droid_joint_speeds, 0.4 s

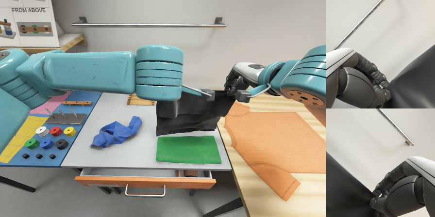R joints 69 47 -38 139 38 -104 59, 502 -211 1047, 33 0 -94, 94 -1 33, 0, tips 16 42 123, 20 55 125, 4 53 124. L joints 105 13 -81 117 41 -106 92, 504 -12 1048, 33 -1 -94, -94 1 -33, 0, tips 15 -42 123, 22 -55 125, 4 -55 124. Torso joints 236. Base. Head 0 45. Camera 179 0 1292, 71 0 -71, 0 -100 0

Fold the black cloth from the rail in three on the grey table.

[0.08, 0.09, -0.09, 0.13, 0.17, -0.09, 0.16, 1.00, 0.000, 0.000, 0.000, 0.000, 0.000, 0.000, 0.000, 0.000, 0.000, 0.10, -0.01, -0.11, 0.14, 0.18, -0.03, 0.23, 1.00, 0.000, 0.000, 0.000, 0.000, 0.000, 0.000, 0.000, 0.000, 0.000, 0.002, 0.000, 0.000, 0.000, 0.00, 0.00]
